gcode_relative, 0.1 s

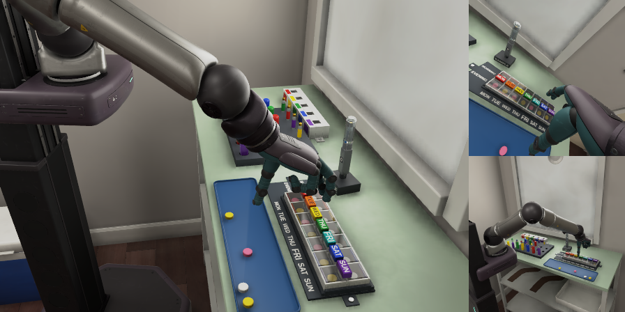R 545 -288 147, 2 0 -100, 98 21 2, 96, tips 15 -12 123, 24 106 124, 6 107 125, -10 41 66, -22 39 60. Base. Camera 494 -868 571, -7 86 -51, 100 8 -1

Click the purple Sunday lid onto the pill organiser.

G4 P0
